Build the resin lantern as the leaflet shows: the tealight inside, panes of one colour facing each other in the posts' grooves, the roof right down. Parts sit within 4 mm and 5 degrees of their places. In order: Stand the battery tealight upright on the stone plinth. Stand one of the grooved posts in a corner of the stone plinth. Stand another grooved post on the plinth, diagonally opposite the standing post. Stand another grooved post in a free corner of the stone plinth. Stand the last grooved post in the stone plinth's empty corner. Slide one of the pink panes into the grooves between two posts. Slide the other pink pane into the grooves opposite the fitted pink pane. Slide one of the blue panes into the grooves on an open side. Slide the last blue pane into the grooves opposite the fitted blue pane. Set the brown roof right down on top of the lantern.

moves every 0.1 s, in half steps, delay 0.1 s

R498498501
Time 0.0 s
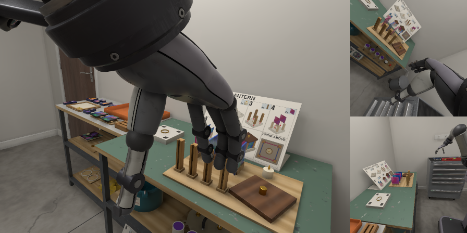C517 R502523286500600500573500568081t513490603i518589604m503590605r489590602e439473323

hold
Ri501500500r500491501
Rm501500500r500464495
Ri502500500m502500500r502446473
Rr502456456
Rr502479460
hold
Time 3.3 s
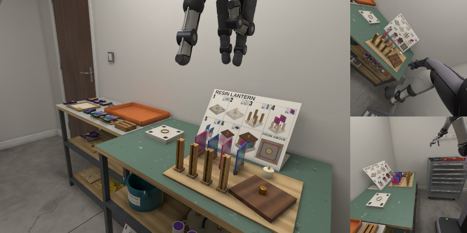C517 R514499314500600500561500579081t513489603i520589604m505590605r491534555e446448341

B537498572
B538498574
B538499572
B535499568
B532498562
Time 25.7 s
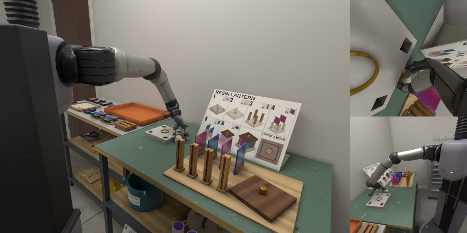C517 R509602479478572434594534506033t514520605i519566606m503564607r491534556e475514451

hold
Rt501514498
Rt500514498
hold
hold
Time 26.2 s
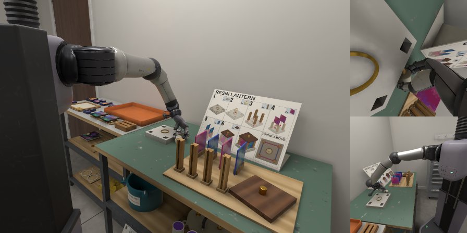C517 R509601479478572434594534506032t513520606i518566607m503564607r491534556e475514451

hold
R499490498
R501480496
R502470494
R502466494
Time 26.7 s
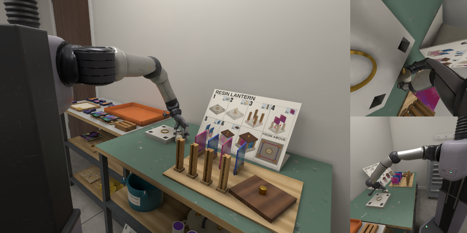C517 R510599479478572434594534506032t513521606i518567607m503564607r491534556e476511451

R502464494
R503468497
R501478498
R499488498
R499494498
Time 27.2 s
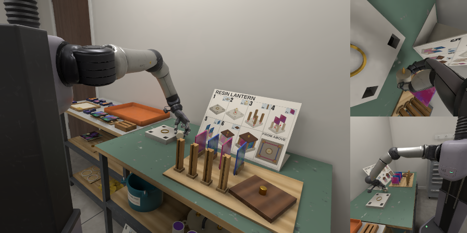C517 R510594478478572434594534506032t513521606i518567607m503564607r491534556e477505450

hold
hold
R496480501504496501500
R493462502508492500500
R490456505518482501500
R486464506529474502500
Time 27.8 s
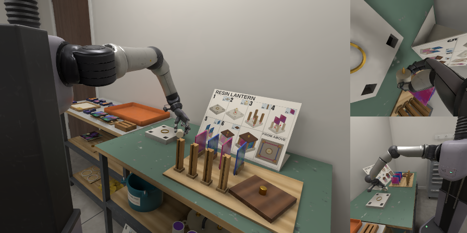C517 R510590479480574435593534510032t513521606i518567607m503564607r491534556e477498449

R481474509540466505500
R478482512547460509500e503412470
R475488514551456512500
R473490513552456515500
R473490513553458517500
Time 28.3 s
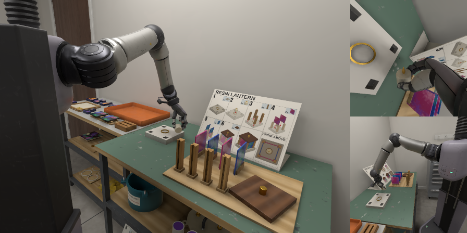C517 R507587482491590458584530545032t513521606i518567607m503564607r491534556e478480443

R473492515552458521500
R473494513551460525500e431482522
R473494513548460528500e414506540
R475492516547462530500e445520532
R476490518547464532500e505524510
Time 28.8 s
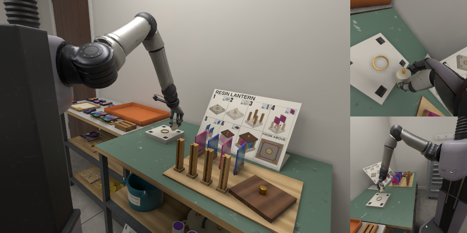C517 R501586487483598490561518577032t513521606i518567607m503564607r491534556e466476446

R482492518546466536500e554524493
R485494516543468539500
R482496518540468541500
R478496519536470542500
R480496519532472542500
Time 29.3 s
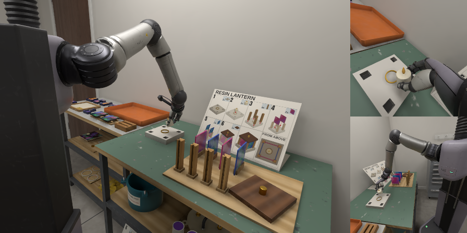C517 R496585492456589514536503593032t513521606i518567607m503564607r491534556e480483443

R482498518527476543500
R485508515522480540500
R488516511516484532500
R491526508510488522500
R494532505506492514500
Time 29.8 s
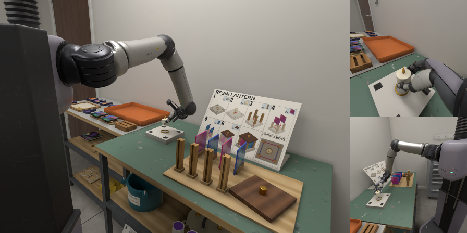C517 R492586496431570519521494598032t513521606i518567607m503564607r491534556e490497441

R496532501
R498526499
R499516498
hold
hold
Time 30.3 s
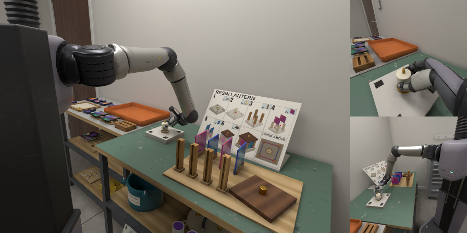C517 R492592496427566518518493598032t513521606i518567607m503564607r491534556e491504441

R498498499
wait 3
R498502499
R500506500
R500510500
R499510502
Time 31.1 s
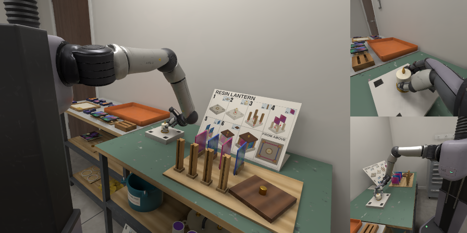C517 R492593496427566518518493598032t513521606i518567607m503564607r491534556e491505441

R498510499498500499500
R498510499
R498510499
R498512499
hold
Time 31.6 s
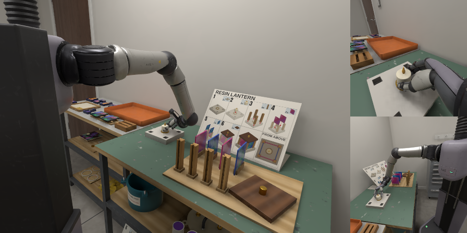C517 R492596496427566517518494598032t513521606i518567607m503564607r491534556e491508441

hold
Rt498501498m500496499
Rt497498498
Rt497497498
Rt498503499i500496500m500497500
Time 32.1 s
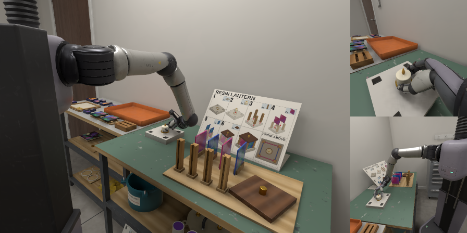C517 R492596497427566518518494598034t511517605i518564607m503563606r491534556e491508441

Rt500502500i500499500m500499500
Rt501501501i500501500m500501500
R497500495t501499501i500502500m500502500
Rt501498500i499503500m500504500
Rt501496499i499504499m499505500
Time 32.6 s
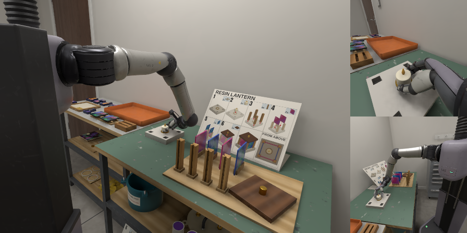C517 R492596496427566518518494598037t511516606i518567607m504565606r491534556e491508441

Rt501492499i500507499m500508500
Rt501491500i501506499m501510500
Rt501494499i502503499m502504499
Ri502499499m501499499
Rt500500499
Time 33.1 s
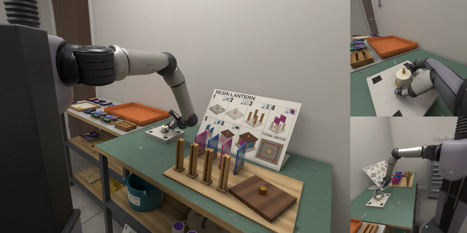C517 R492596496427566517518494598052t513507604i519572605m505572605r491534556e491508441

Rm500498500
hold
hold
R498496499
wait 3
R499480498t500505500i500495500m500496500e495484503
R499458498t500506500m500495500
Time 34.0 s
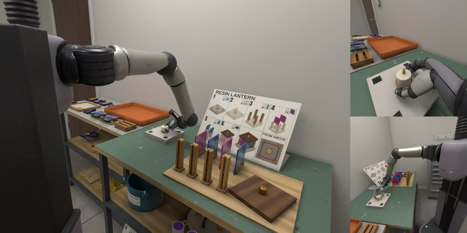C517 R492596496427566517518494598051t513508604i520571605m505571605r491534556e490507442

R503432488501502498500i500494500m500495500
R512416472500504494500i500499500m500499499
R529422435498508487500t500507500i500497500m500497499r500500498e506400471
R546438399496512478500t500502500i500499500m500498500r500500499e507402462
R558454371493516473500t500508500i500495500m500495500r500500498e506414458
